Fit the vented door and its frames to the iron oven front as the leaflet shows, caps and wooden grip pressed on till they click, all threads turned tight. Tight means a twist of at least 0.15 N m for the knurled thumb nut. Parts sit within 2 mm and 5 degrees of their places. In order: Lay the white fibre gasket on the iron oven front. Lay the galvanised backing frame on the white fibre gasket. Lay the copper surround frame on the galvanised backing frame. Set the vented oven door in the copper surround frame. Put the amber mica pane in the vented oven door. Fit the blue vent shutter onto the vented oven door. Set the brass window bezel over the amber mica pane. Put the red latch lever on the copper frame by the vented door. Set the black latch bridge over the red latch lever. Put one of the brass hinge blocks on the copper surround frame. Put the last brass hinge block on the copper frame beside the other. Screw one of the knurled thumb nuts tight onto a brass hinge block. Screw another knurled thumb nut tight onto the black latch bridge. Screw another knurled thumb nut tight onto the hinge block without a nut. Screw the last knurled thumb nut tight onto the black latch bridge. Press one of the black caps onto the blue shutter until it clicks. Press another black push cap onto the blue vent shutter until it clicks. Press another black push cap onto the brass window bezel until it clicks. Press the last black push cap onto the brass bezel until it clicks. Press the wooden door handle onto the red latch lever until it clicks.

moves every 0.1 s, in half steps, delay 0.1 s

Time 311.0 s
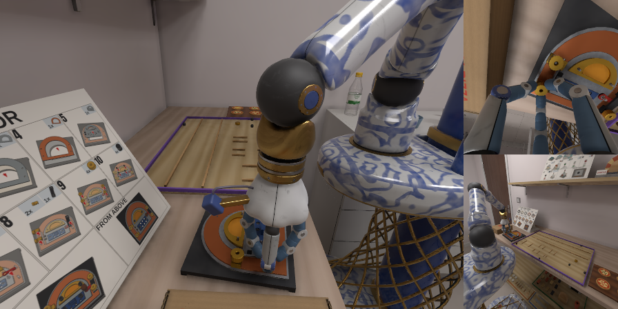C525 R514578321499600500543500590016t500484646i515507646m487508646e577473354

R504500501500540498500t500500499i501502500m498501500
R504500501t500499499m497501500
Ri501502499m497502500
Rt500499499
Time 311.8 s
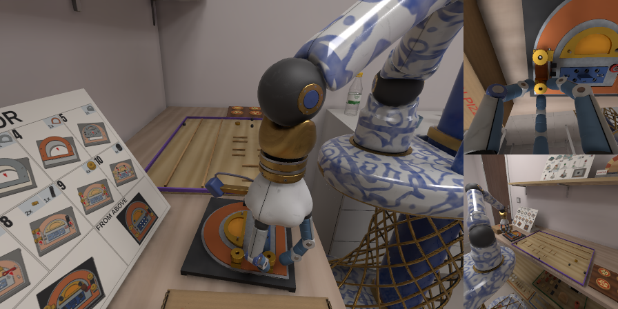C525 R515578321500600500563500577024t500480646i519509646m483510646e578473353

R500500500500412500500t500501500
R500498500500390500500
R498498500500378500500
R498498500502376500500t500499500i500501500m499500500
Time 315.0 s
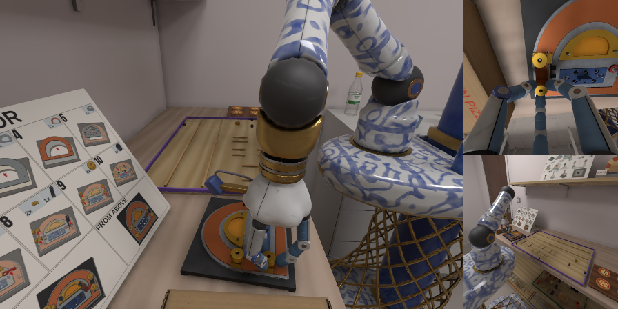C525 R515578321500600500567500575018t500484647i515509647m484508648e542475388

R500500500500504500500t500511494i487491491m515492491
R500500500500524500500i487491492m514492492
R500498500498552500500i488491493
R500498500496586501500
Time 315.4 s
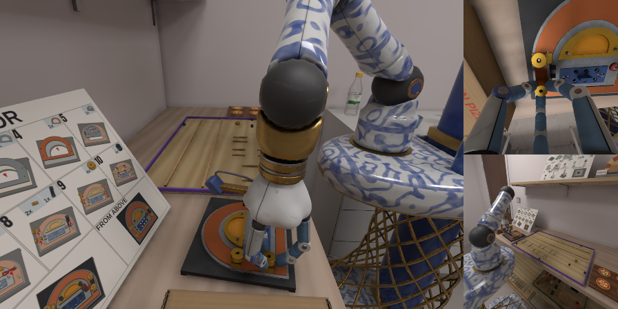C525 R515578321500600501575499566016t500485646i514508646m486509646e543475387

R500498500496610501500
R500498500496622501500
R500498500496624501500
R502498502498624500500
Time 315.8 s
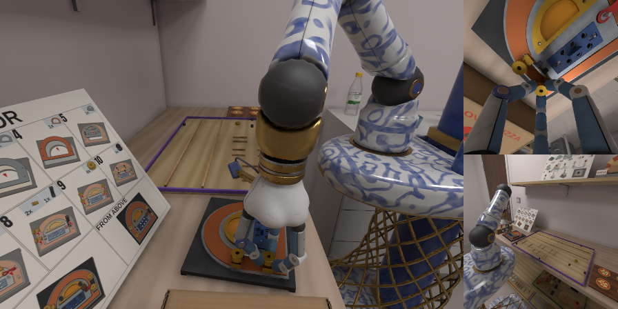C525 R515578321500600500600500495016t500485646i515508646m486509646e547471383

R502498500498626500500
R502498500496624501500
R502498502496626501500
R502498502496626501500i486494493m512492493
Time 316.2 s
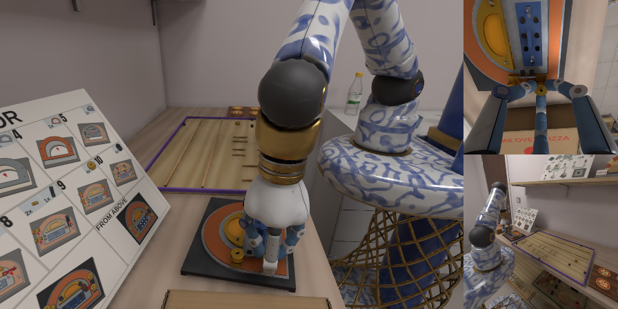C525 R514578321500600500559500419016t500484646i515507646m486508646e553469378

R502498500498624500500
R502498500498624500500e530494471
R502498500498626500500
R502498500496624501500
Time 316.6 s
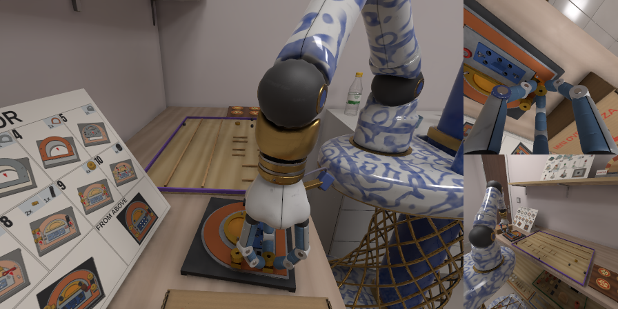C525 R514578321500600501473501404016t500484646i514508646m486508646e558468372

R502498500496624501500
R502498500498622500500
R502498500498622500500
R502498500498626500500
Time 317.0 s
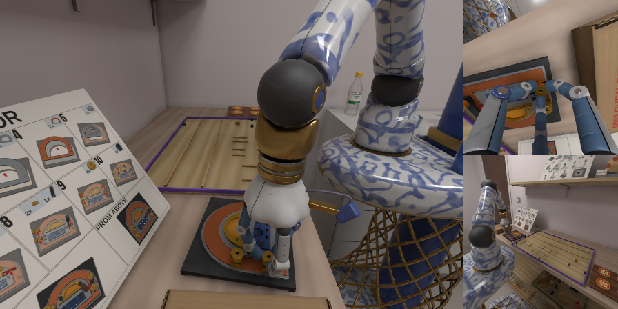C525 R514578321500600501408501460016t500485646i513509646m485508647e563468368

R504498501498624500500i488492493m513491492
R504498501498624500500
R502498502498624500500
R502498500498624500500
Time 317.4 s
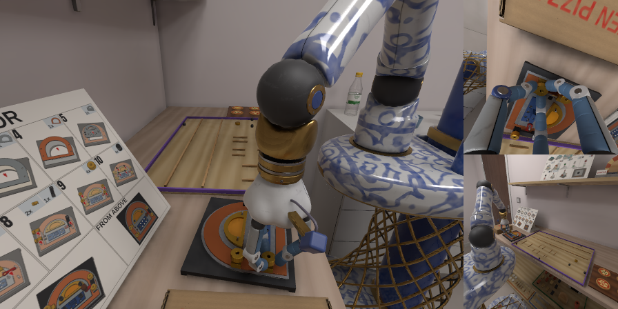C525 R514578321500600500411500546016t500486646i515509646m486509646e568469363

R504498499500626500500e532510469
R504498501500624500500
R504498501500626500500m511491494
R502500502500624500500
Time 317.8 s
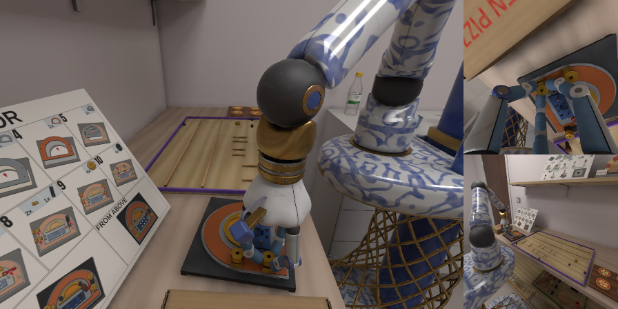C525 R514578320500600500481500598015t500486646i516507646m487507645e574471357

R502500502500620500500t500507497i488495494m507495496
R503500504500600500500t500503499i495499498m502499499
R503500504500574500500t500500499i500501500m499501500
R503500504500540500500t500500499i501502500
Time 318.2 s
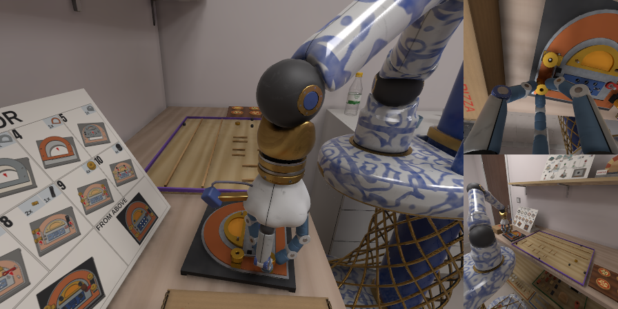C525 R514578320500600500555500583017t500484647i517507647m487506646e577473353

Rt500499499i501502500m498502500
Ri501502500m497502500
Rt500499499i502501500
Ri501501500
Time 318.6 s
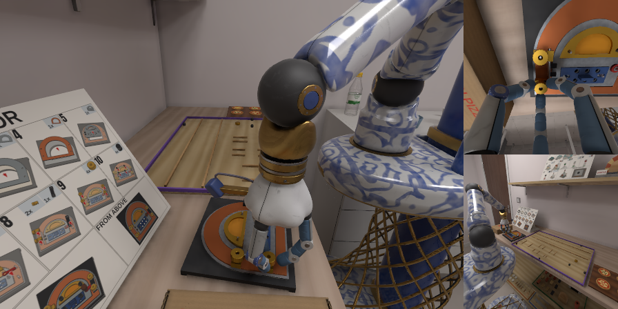C525 R515578320500600500564500577022t500481646i519509647m485508646e578473353

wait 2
R500500502
Rt500501500
hold
Rt500502500
hold
R500498502500488500500
R500498502500464500500t500502499
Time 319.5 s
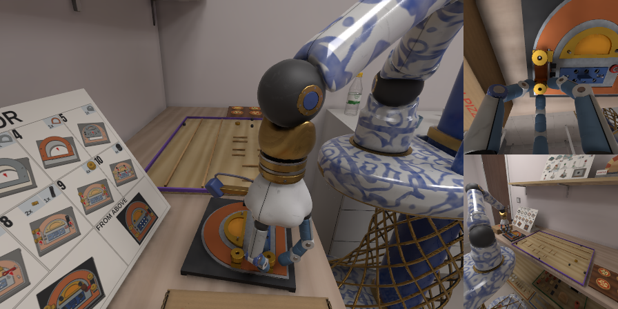C525 R515578321500600500564500577024t500480646i519510647m484509646e578473353

R500500500502432500500
R500500500502400500500
R500498500500384500500t500502499
R500498502500378500500
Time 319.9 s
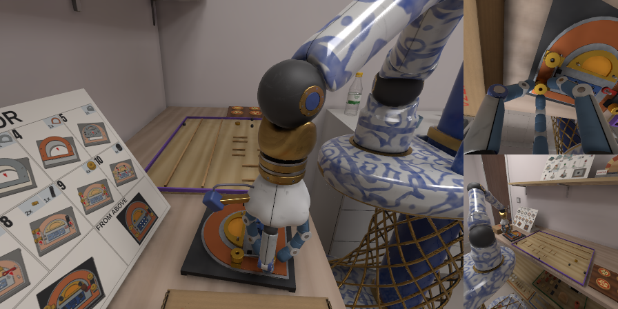C525 R515578321500600501514499599023t500481646i519510647m484509646e574471357

R500498500502376500500
R498500500502374500500t500500501
R498498500502376500500
R498498500502376500500t500498501
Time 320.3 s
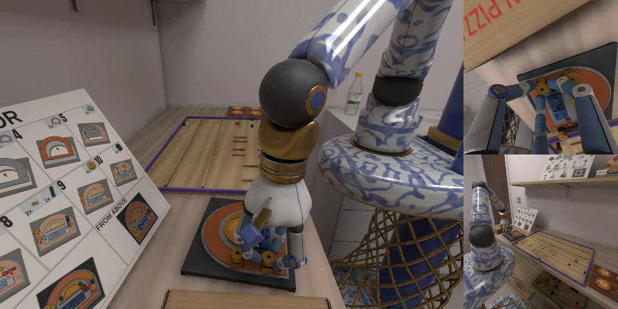C525 R515578321500600501432499573023t500482646i520510647m484509646e569469362

R500498500502376500500t500498500m499501500e479496521
R500500500502376498500t500498500i499501500m498501501
R500500500502374498500t500498500
R498498500502374500500m498501501
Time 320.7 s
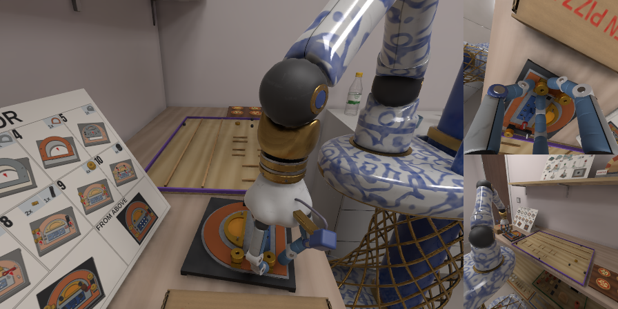C525 R515578321500600501400500493025t500480646i519510647m483510646e564468367

R498498500502376500500
R500500500502378500500
R500500500504376499500
R500500500504376499500
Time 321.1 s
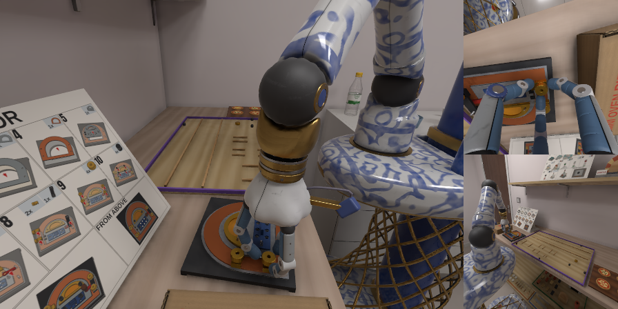C525 R515578321500600500443500418026t500479646i519511647m482510647e559468372

R500500500504376499500
R498500500502376500500
R500500500502376498500
R500500500504376499500
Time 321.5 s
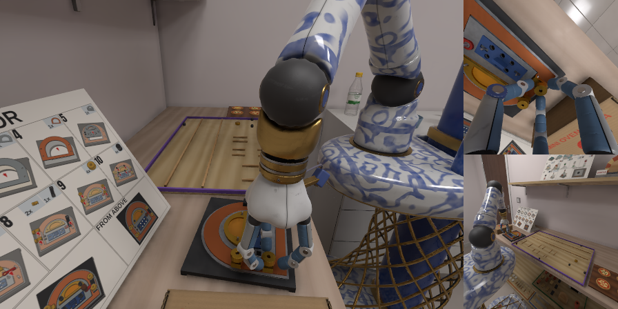C525 R515578321500600500528500404026t500479646i519511647m481510647e554469377

R500500500504374499500
R500500500504376499500
R498500500504376499500
R498500502504376499500
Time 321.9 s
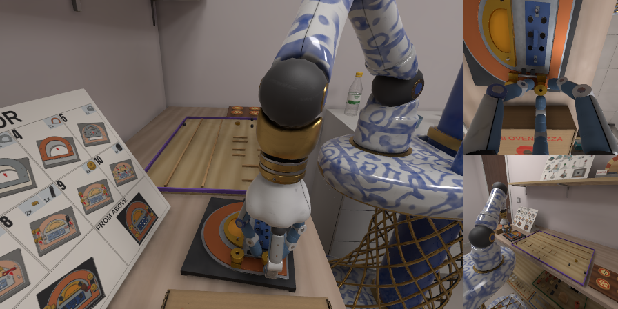C525 R515578321500600501588500452026t500479646i519511647m481510647e549471381

R500500500504376499500
R500500500504376499500
R500500500502390500500t500505500i495497500m505497500
R500500502502414500500t500510500i491495500m509495500
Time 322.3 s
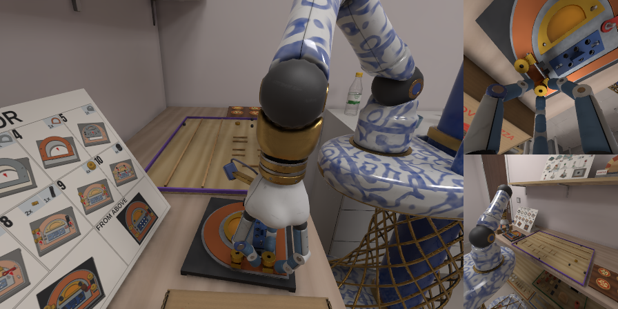C525 R514578321500600501588500548026t500479646i519511647m481510647e543474387

R500500500502444500500t500503499i495497498m505498498
R500500500t500505497i492495495m509495495
R500500500500494500500t500509494i488493492m514493491
hold
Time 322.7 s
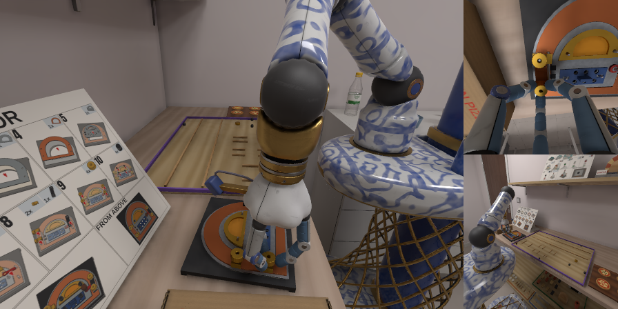C525 R515578321500600501567500574017t500483646i514508646m485508646e542476388

R500498500i489494494m513494493
hold
hold
R500496500
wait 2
R502496500498524500500
R502496500498552500500
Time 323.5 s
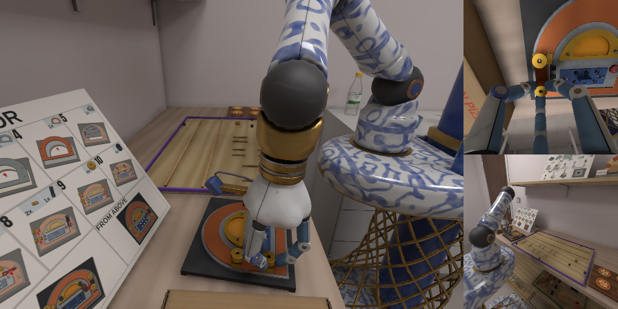C525 R515578321500600500571500570016t500484645i514507646m486508646e542475388

R502496500498586500500
R502496500496610501500t500504498i492498496m507494496
R500496500496622501500t500506498i490498496m508493496
R500496500496624501500t500507497i489497495m509492494e531482473
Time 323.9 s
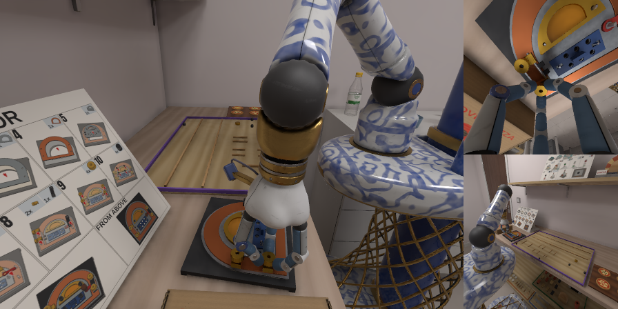C525 R515578321500600500600500506016t500484645i515507646m486509646e546472384

R500496500496626501500t500508496i487496494m511491493
R502496500496624501500t500508496
R502496500496626501500
R502496500496624501500
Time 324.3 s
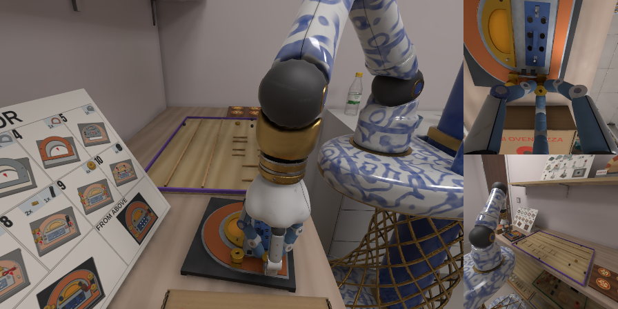C525 R515578321500600500567500426016t500484646i514507646m486508646e552469379

R500496500496624501500i488497494
R500496500498624500500
R502496500498624500500
R502496500496624501500
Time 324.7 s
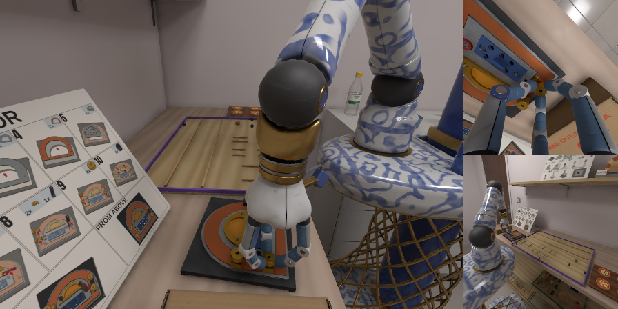C525 R515579321500600501484501401016t500484646i514507645m485508646e557468374

R502494500496624501500
R502494500498624500500
R502496500498626500500
R502496502498624500500
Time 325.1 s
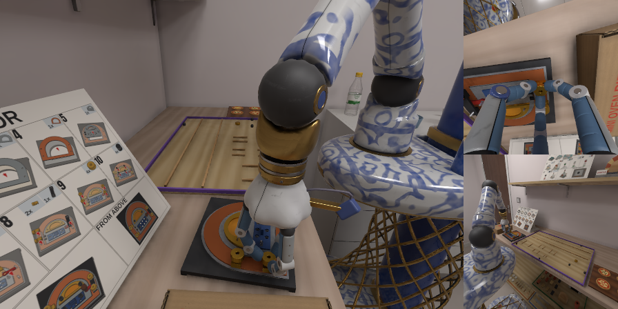C525 R515579321500600501419501441016t500484645i513507645m485508646e561468370

R502496502498624500500
R502496502498624500500e531500473
R502496502498624502500
R502496502498626500500
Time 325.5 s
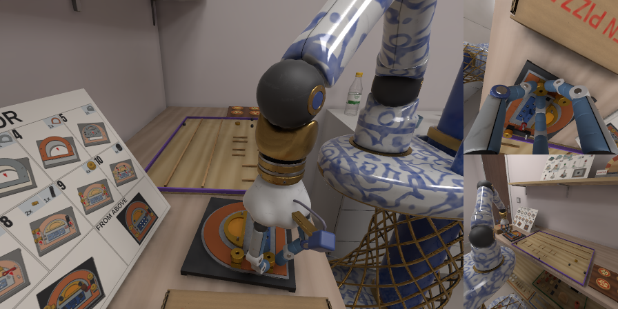C525 R514578320500600500403500526016t500485645i514508646m485508646e566468365

R505496503498624500500
R505496503498624500500
R505496503500624500500
R505496503500624500500
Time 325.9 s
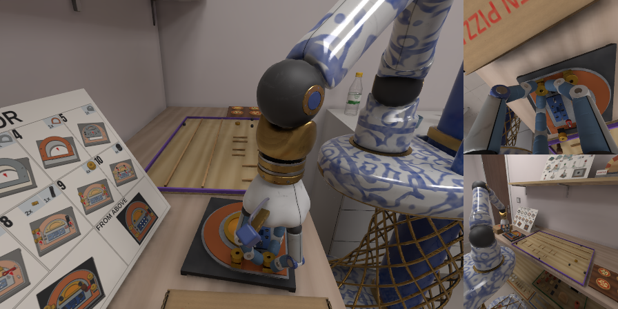C525 R514578320500600500470500595016t500485645i515508646m486508646e572470359

R507498503500624500500
R507498503500620500500t500505497i489497495m508493495
R507496503500600500500t500502499i496500499m502498499
R506496501500574500500t500501500i500501500m499501500
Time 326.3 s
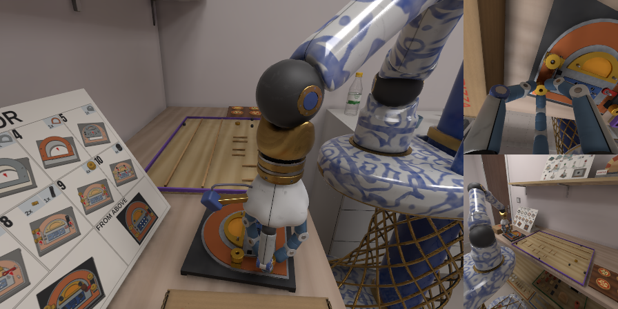C525 R514578321500600500550500587017t500483646i516506646m487508646e577473354

R506498501500540500500t500500499i500502500m498501500
Rt500499499i500502499m497502500
hold
hold
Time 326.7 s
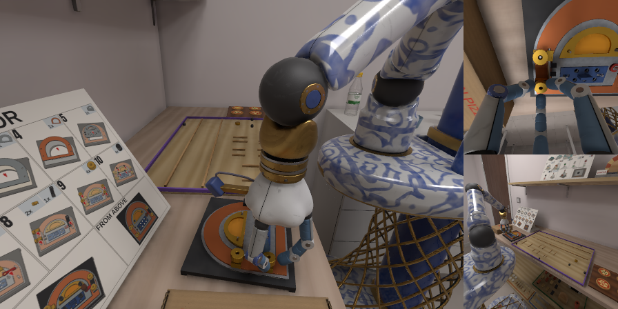C525 R515578320499600500565500576022t500481645i518509646m485509646e578473353

R500500502
hold
R500500502
R500502502
Rt500502499
hold
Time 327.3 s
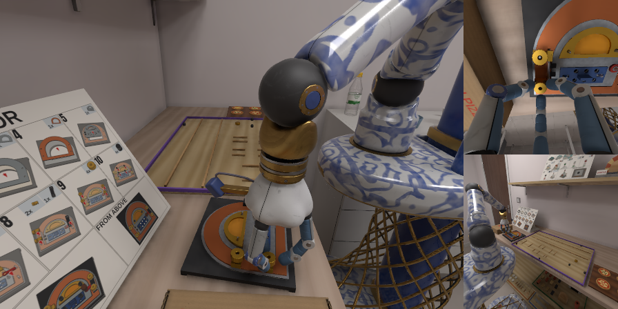C525 R515578321500600501564500577022t500481645i517509646m484510646e578473353

R500500502
Rt500502500
R500500502500486500500
R500500502500464500500
R500498500500432500500t500503499
R500498500502402500500
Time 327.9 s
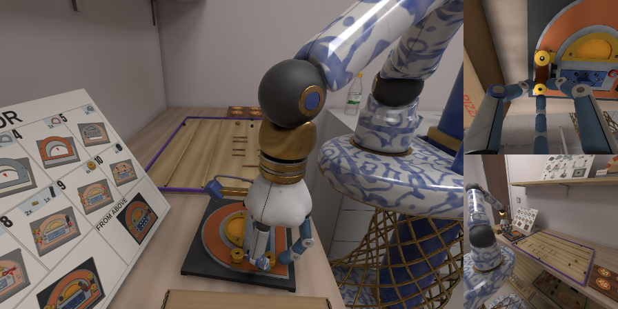C525 R514578321499600500550500586022t500480646i517509646m484510646e576472355

R500498500502382500500e480490519
R498498500502376500500
R500498500502374500500
R500498500502376498500i500499500
